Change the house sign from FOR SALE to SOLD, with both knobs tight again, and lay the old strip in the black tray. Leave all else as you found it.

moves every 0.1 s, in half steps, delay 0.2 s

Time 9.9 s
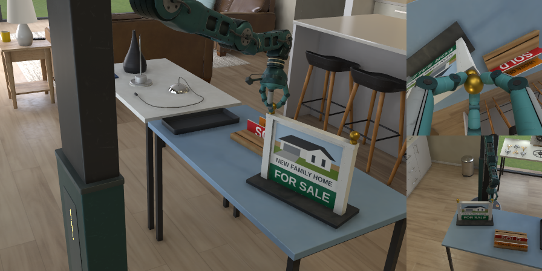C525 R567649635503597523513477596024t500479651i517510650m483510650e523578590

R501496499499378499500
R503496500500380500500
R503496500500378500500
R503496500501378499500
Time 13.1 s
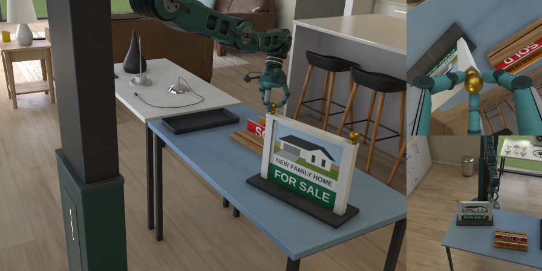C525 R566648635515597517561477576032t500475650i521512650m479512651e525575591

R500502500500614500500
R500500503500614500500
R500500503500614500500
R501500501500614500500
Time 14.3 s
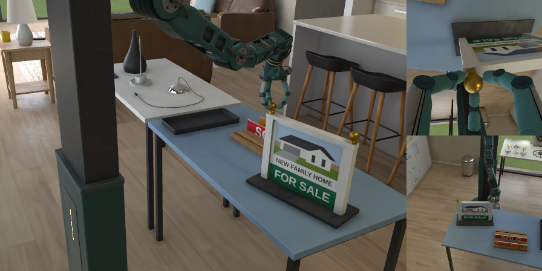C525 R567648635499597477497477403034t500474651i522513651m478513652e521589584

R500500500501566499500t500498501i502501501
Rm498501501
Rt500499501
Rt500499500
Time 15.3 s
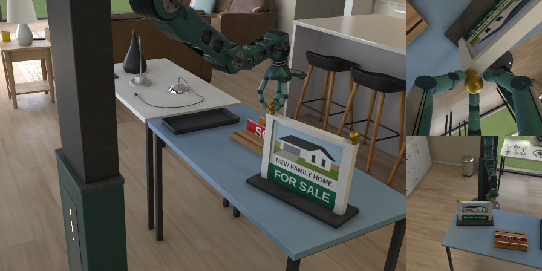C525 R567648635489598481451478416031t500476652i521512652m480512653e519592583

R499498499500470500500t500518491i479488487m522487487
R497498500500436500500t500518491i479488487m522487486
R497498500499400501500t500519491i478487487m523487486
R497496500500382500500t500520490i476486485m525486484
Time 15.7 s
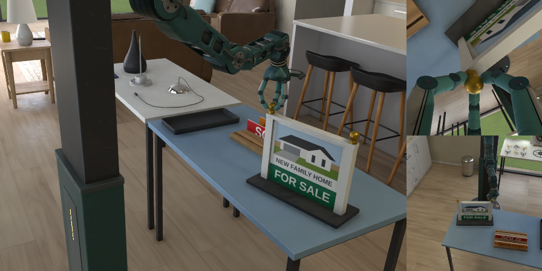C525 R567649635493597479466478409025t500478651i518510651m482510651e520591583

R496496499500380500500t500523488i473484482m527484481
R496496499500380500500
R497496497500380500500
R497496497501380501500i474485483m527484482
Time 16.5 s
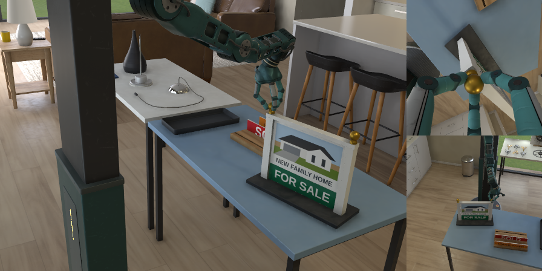C525 R567649635523597495595477480025t500479651i518510651m483510651e525579588

R498496496500378500500t500521489m526485483
R500496497499380501500
R500496497499380501500
R500496497500380500500
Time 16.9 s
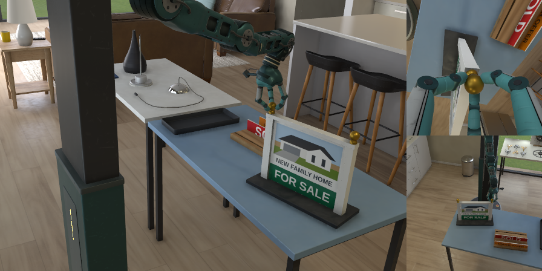C525 R567649635518597515576477561025t500479651i518510651m483510651e526574591

R501496499499380499500
R501496499499378499500
R501496499500378500500
R501496499500380500500
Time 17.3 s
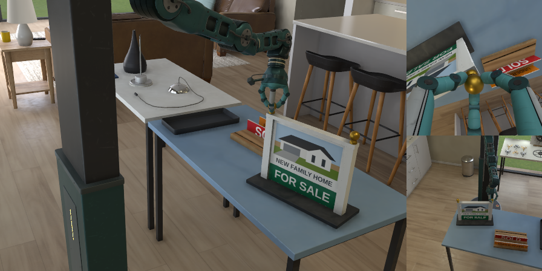C525 R567649635500597522502478597025t500479651i518510651m482510651e523578591

R503496500501380499500
R501496501501378499500
R501496501501378499500
R501496501501380499500
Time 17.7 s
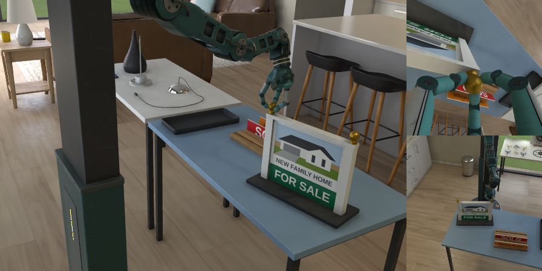C525 R567649635482597514426477563025t500479651i518510651m482510651e520586588

R500496503501380499500
R499496501503380500500
R499494501503386500500
R500496503503426500500
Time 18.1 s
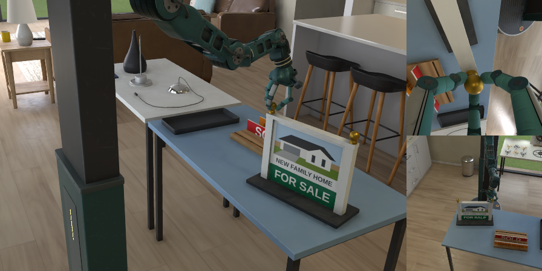C525 R567648635478597495404477484025t500479651i517510651m482510651e518590585

R500496500i475485484m526484483
R500494500503496500500
hold
Rt500517492i481488489m520488488
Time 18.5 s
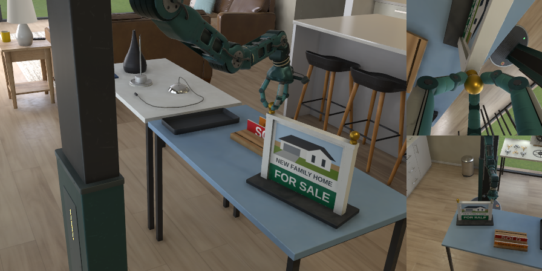C525 R567648635482597487420477445025t500479651i517510651m482510651e518591584

Rt500506498i493496497m507496497
R500496500500502500500t500499500i501500500m499500500
R500496500500508500500t500499500
R501498499500518500500t500498500i501501500m499501500
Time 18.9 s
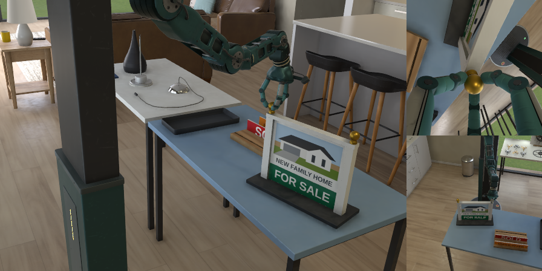C525 R567648635482597487420478445026t500478652i518510651m482511652e519591584

R500498497500554500500t500498499i501501499m499501499
R500498497500590500500t500497499i502501499m498501499
R500500497500608500500i502501500
R500500497500612500500t500499500
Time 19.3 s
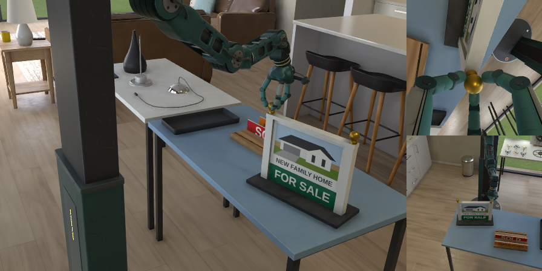C525 R567648635479597492408477469031t500475652i520511651m479512652e519590585

R497502497500614500500m499501500
R499500499500614500500
R499500499500614500500i501501501m499501501
R499498499500614500500t500499501i502501501m498501501
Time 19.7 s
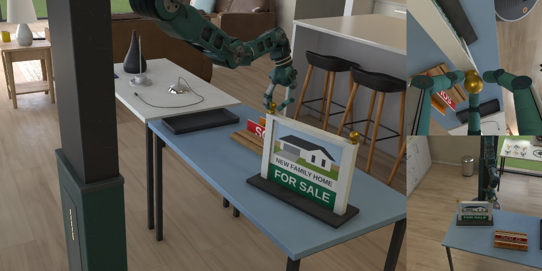C525 R567648635480597511414477546035t500473651i521512651m478513651e520586588

R496500499500612500500i503502501
R499500499500612500500t500498501
R499500499500612500500
R497498500500612500500
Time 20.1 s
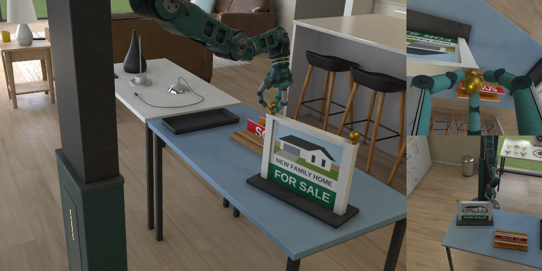C525 R566648635495597522476477594038t500472652i523513652m476514652e522580590

R497498500500614500500m499501500
R497500500499614501500
R499500501499612501500
R501498501500612500500
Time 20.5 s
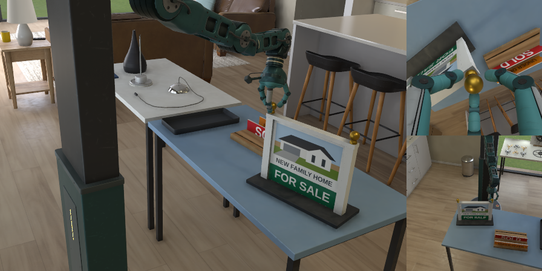C525 R566648635513597519553477581040t500471652i524514652m476514652e525575591

R501500501501612499500
R500500500500614500500
R499500501501614501500
R500500503501614501500
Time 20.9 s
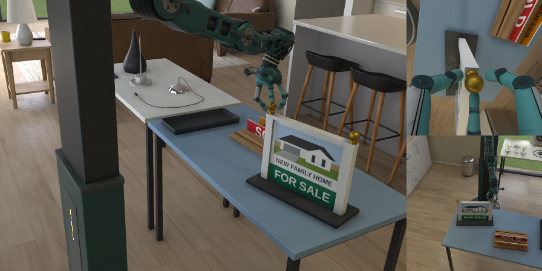C525 R567648635523597503596477516041t500471652i524514652m475514652e525578589

R501502501500612500500
R504500501500612500500
R503500500501612499500
R503500500501614499500
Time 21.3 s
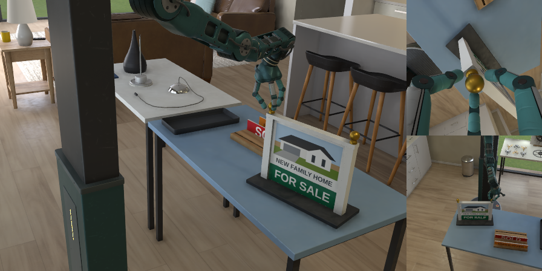C525 R567648635518597485577477440041t500471652i524514652m475514652e523584586

R501500501500614500500
R501500501500612500500
R501500499500612500500
R501500499501606499500
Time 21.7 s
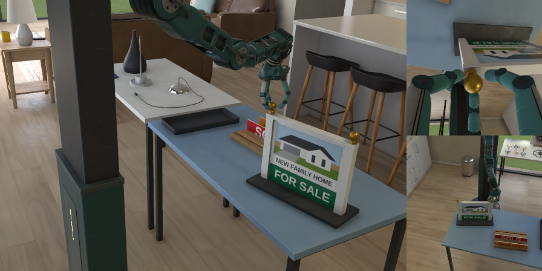C525 R567648635502597477507477403041t500471652i524514652m475514652e521589584

R501500501501568499500
hold
hold
R499500499500500500500
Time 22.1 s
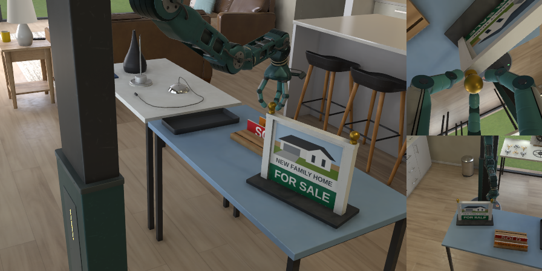C525 R567648635489598481451478416041t500471652i524514652m475514652e519591584

hold
R500500500
hold
hold
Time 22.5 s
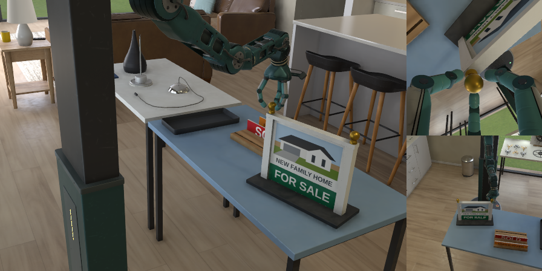C525 R567648635489598481450478416041t500471652i524514652m475514652e519591584

Rt500503500i498499500m501499500
R499500499500498500500t500505500i497498500m503498500
hold
R500500500500494500500t500505500i496498500m503498500
R500500500500486500500t500501500i496498500m503498500
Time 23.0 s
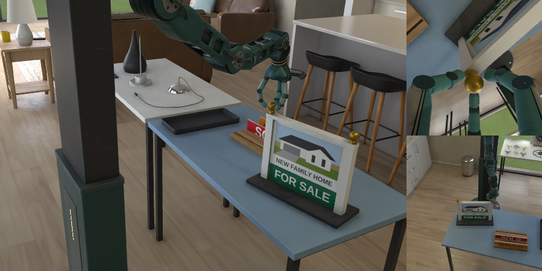C525 R567648635489598481451478416036t500475652i523513652m477514652e519592583

R500500500500470500500t500499500m503498501
R497500500499436501500t500499500m503498501
R496500499499400501500t500509497i492495496m508496496
R497498500500384500500t500515494i485491492m514492492
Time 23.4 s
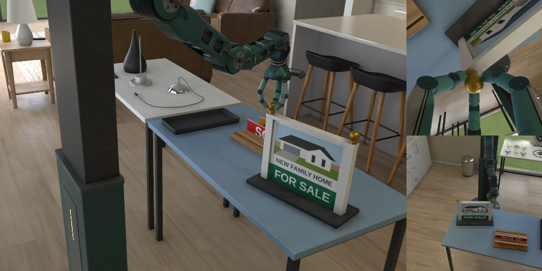C525 R567648635492597479466478409031t500475653i519511652m480512653e520591584

R497500500500380500500t500519492i481489489m517490489
R497498500500380500500t500518492i480488489m517490490
R496496499501378501500t500519491i479488487m518489489
R497496497501378501500t500520490i477487486m520489488
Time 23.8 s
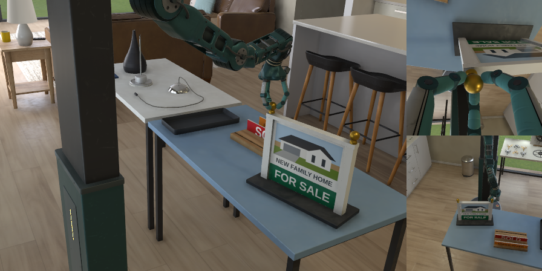C525 R567648635511597479545476414025t500478652i518510651m483510651e522587585

R497496497500380500500t500519491i478487487m519489489
R497496497500380500500i479488487
R497496497499380501500m518490489
R498496496499380501500
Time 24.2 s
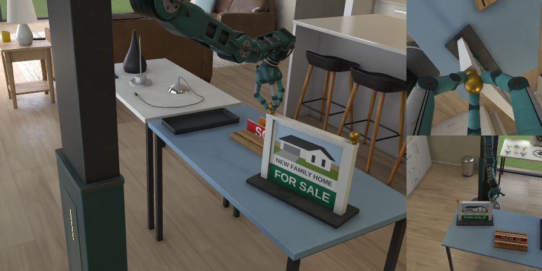C525 R567648635523597496595477480025t500478652i518510651m483510651e525581587

R498496496499380499500
R498496496499378499500
R498496496499380499500
R500496497500380500500
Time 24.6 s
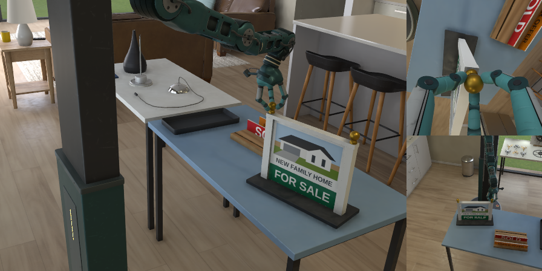C525 R567648635518597514576477561025t500478652i518510651m483510651e525575590

R500496497500378500500
R501496499499378499500t500518491i479489488m518490490
R501496499499380499500
R501496499500378497500
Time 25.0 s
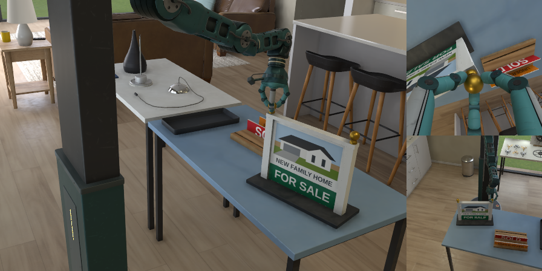C525 R567648635500597523502477597025t500478652i518510651m483510651e523579590

R501496499501378499500
R501496499501380499500
R501496501501380499500
R501496501501378499500
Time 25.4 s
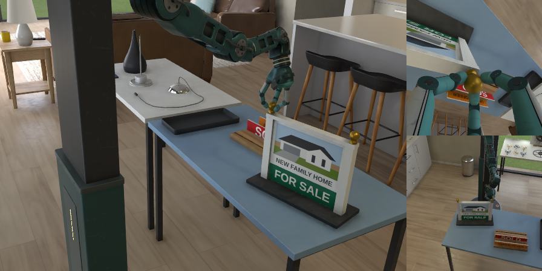C525 R567648635482597514426477564025t500478652i518510651m483510651e520586588

R501496501501378499500
R499496501503378500500
R500496503504386498500
R501496501504428498500
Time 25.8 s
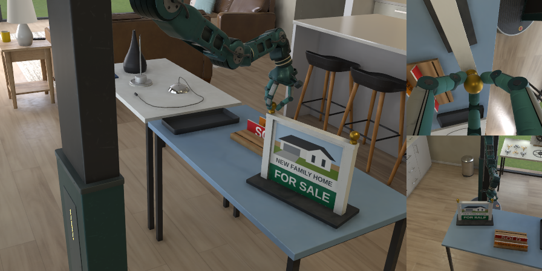C525 R567648635477597495404477484025t500478652i518510651m483510651e519590586

R501496501504474498500
Rt500520490i478489487m518491490
Ri478489487m518491490
Rt500514493i484492492m512495494
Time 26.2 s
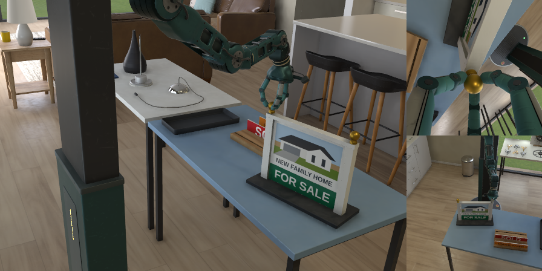C525 R567648635482597487420477445025t500478652i518510651m483510651e519591584

Rt500514494i485493493m512495495
Rt500507497i492496496m506497497
R500496500500500500500t500501500i499500500m501500500
R501496499500504500500t500499500i501500500m499500500
R501498499500508500500t500499500i501501500m499501500
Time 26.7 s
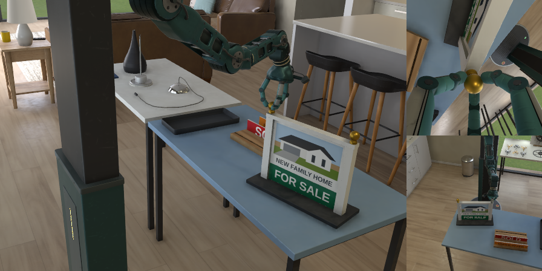C525 R567648635482597487419478445027t500477652i518511652m482511651e519591584

R501498499500534500500t500499499i501501499m499501499
R500498497500574500500t500498499i502501499m499501499
R500500497500602500500t500497499i503501499m498501499
R500502497500612500500t500497500i502501500m498501500
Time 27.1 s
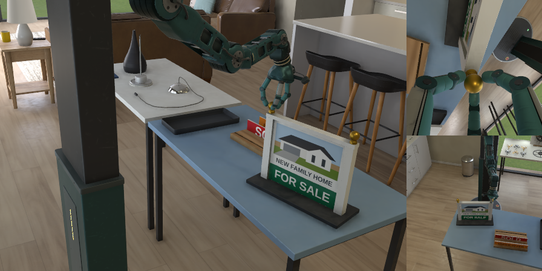C525 R567647635479597493408478469032t500475652i520512651m479512651e519591585

R499500499500614500500t500498500
R497500497500614500500i502501501
R499500499500614500500m499501501
R497500497500612500500i502501501m498501501
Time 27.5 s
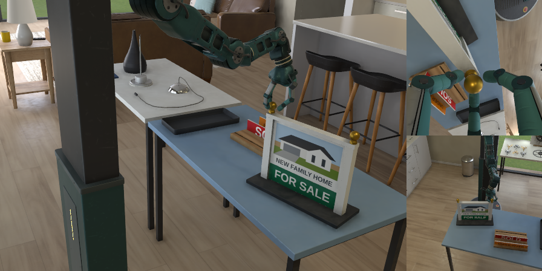C525 R567647635480597511414477547036t500472652i522513651m478513651e519587587

R499498499500612500500t500499501i502501501m498501501
R497500500499612501500
R499500499499612501500
R499500499500614500500
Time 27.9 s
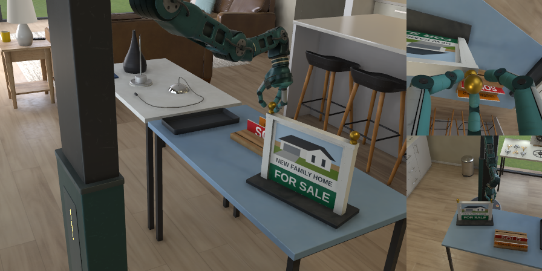C525 R567648635495597522476477594040t500471653i524514652m476514652e522581590

R497498500500614500500
R497498500500614500500
R499498501500612500500
R500500500500612500500
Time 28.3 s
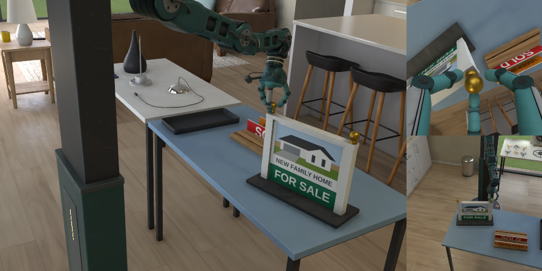C525 R566647635513597519554477581040t500471653i524514652m476514652e524576591

R501500501500614500500
R501500501501614501500
R499500501501612501500
R499500501500612500500
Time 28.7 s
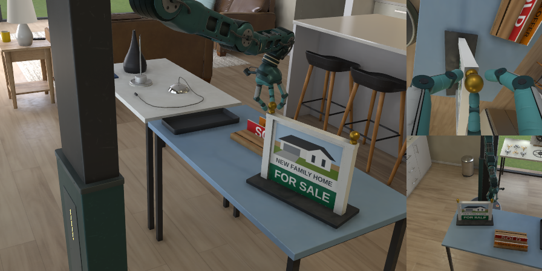C525 R567647635523597503596477516040t500471653i524514652m476514652e525577589

R501500501500612500500
R503500503500614500500
R501500501500614500500
R501502501501614499500
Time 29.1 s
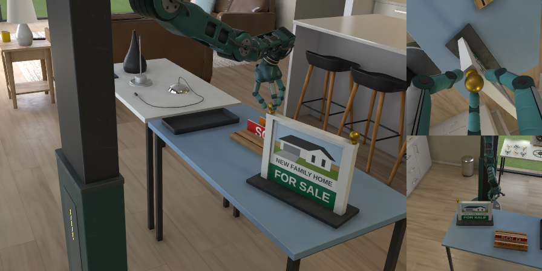C525 R567647635518597486577477440040t500471653i524514652m476514652e524584586

R503500500501614499500
R503500500500612500500
R501500499500612500500
R501500499501612499500
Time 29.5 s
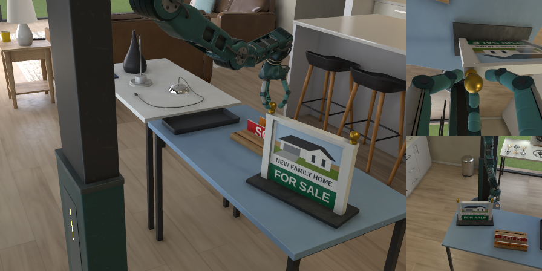C525 R567647635502597477508477403040t500471653i524514652m476514652e521589584

R501500501501588499500
R500500503500544500500
R499500501500512500500
hold
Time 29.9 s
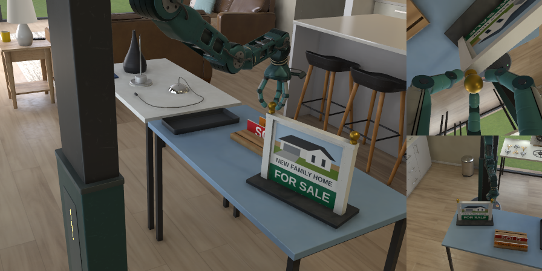C525 R567647635489597480451477416040t500471653i524514652m476514652e520591584

hold
Rt500506500i496498500m504498500
R499500499500498500500
Rt500506500i496497500
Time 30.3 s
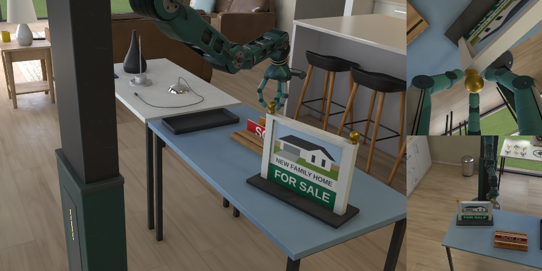C525 R567648635489597481451478416039t500472653i524514653m476514652e519591584

R500500500500494500500t500504500i496498500m504498500
R500500500500484500500t500507497i492496497m507496497
R499500499500470500500t500514493i483490491m516491491
R497500497499438501500t500516492i481489489m518490490
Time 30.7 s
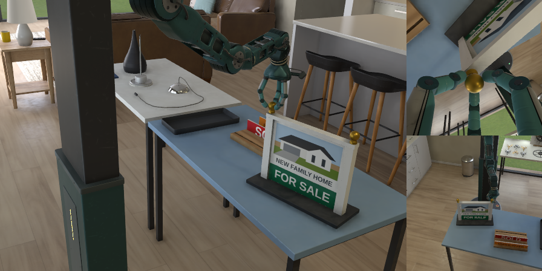C525 R567648635490598480456478413029t500477653i520511653m481511652e519591584

R496498499499406501500t500514493i484490490m516491491
R496496499500388500500t500517491i480489488m519489489
R496496499500384500500t500519491i478487487m521488488
R497496497501384501500t500520490i477487486m522487487
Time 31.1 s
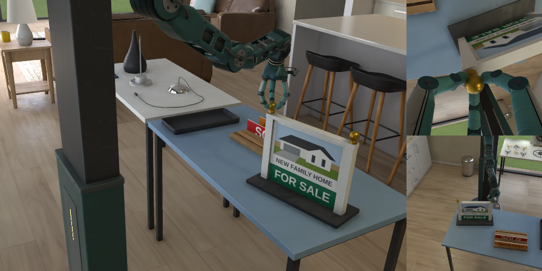C525 R567648635503597477512477404025t500479652i518511651m482510651e521590584

R497496497501384501500i476486485m523487486
R497496497500386500500
R497496497500386500500m522487486
R498496496499384501500
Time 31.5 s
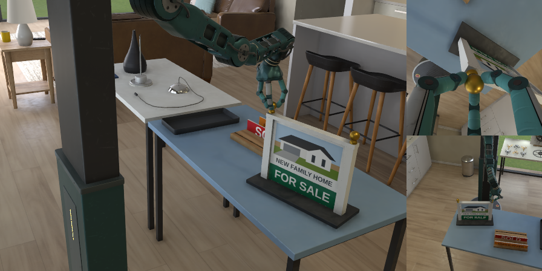C525 R567648635519597487580477445025t500479652i518510651m482510651e523585586

R498494496499384501500
R498494496500384500500
R500496497500386500500
R500500497499386501500
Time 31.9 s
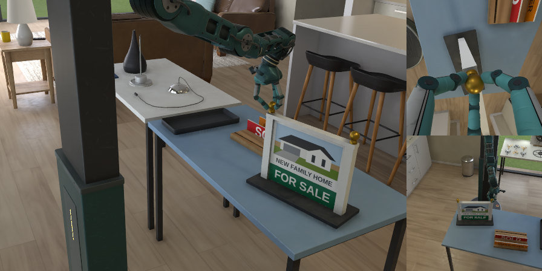C525 R567647635523597506594477524025t500479651i518510651m482510651e525578589

R500498497499384501500
R501500499500386500500
R501500499500394500500
R499498499499432499500
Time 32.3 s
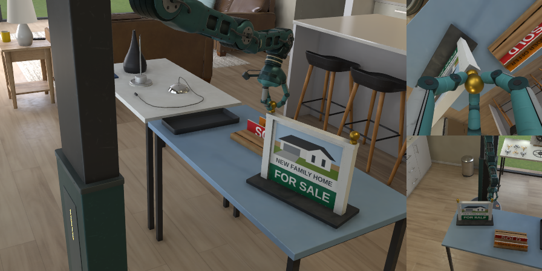C525 R567647635511597520546477586025t500479651i518510651m482510651e525576590

R499498499499472499500
hold
R499500499
hold
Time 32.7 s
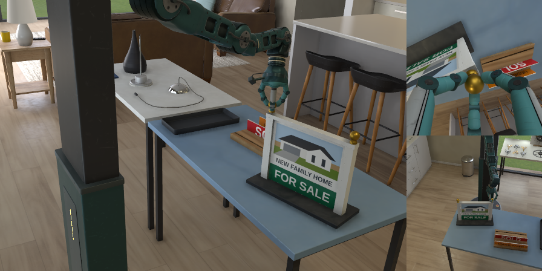C525 R567647635504597522517478596025t500479651i518510651m482510651e523578590

hold
R499486499503500508500
R500474500508502518500
R496474507515510522500
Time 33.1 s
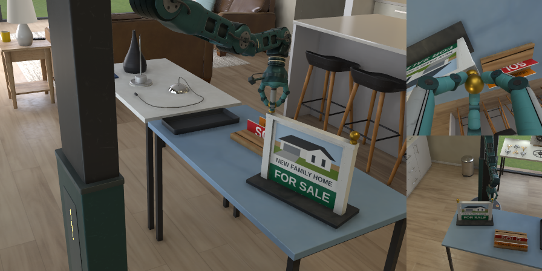C525 R567647635503597523518477596025t500479652i518510651m482510651e524577590

R489488520522520521500
R471510542526536519500
R458528562527550515500
R443544570521560506500
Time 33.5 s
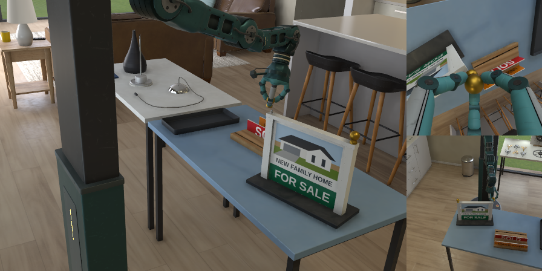C525 R564644640493593537535467588025t500479652i518510651m482510651e527575588

R435552566513564501500
R428560550504568498500
R429564535497568497500
R430568516491568497500
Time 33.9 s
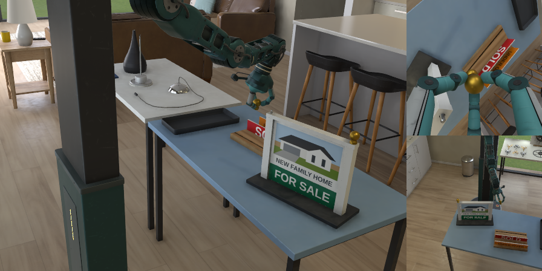C525 R551655653511588545570461559025t500479652i518510651m482510651e516592587

R432568502484566499500
R434570482482564502500
R435572466480562503500i477486485m521487487
R439572451482558508500
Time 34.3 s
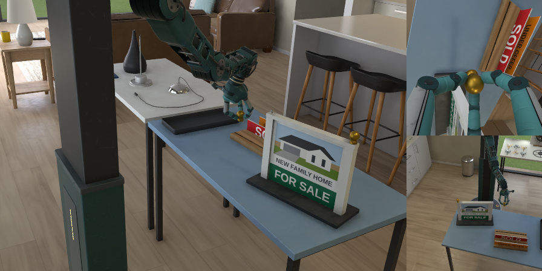C525 R537669654530592526590464524025t500479652i518510651m482510651e503600587

R443570441482554510500
R450566431485546510500i477486485m522486487
R455564425488538510500
R461562419490530510500
